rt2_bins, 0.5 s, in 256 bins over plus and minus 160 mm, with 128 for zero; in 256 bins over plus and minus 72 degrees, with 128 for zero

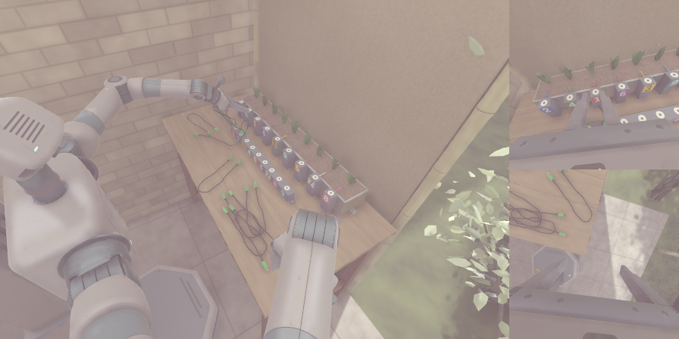R 406 -445 259, 0 0 -100, 0 -100 0, 128. L 809 344 182, 79 -14 -60, -19 -98 -3, 27. Base. Camera 215 -557 885, 40 56 -73, 80 -59 -1

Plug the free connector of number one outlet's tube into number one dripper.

0 128 128 128 128 128 128 0 128 128 128 128 128 128 201 128 128 128
